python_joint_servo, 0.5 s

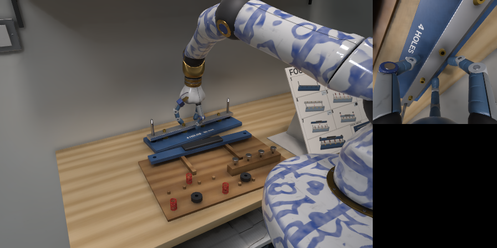R joints -18 66 -31 62 36 54 -20, 685 36 46, 9 2 -100, 99 8 9, 59, tips 0 -41 147, 31 20 146, -30 19 146. Torso joints 569. Base. Camera -121 462 488, 80 -40 -44, -46 -89 -4
arm.servo_j([-0.315, 1.159, -0.537, 1.084, 0.623, 0.950, -0.346])
arm.gripper.move(0.059)
arm.move_thumb(0.000, -0.041, 0.147)
arm.move_index(0.031, 0.020, 0.146)
arm.move_middle(-0.030, 0.019, 0.146)
torso.move(0.569)
base.move(0.000, 0.000, 0.000)

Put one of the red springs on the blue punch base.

arm.servo_j([-0.374, 1.010, -0.530, 1.254, 0.585, 0.943, -0.567])
arm.gripper.move(0.033)
arm.move_thumb(0.000, -0.024, 0.147)
arm.move_index(0.020, 0.012, 0.147)
arm.move_middle(-0.020, 0.011, 0.147)
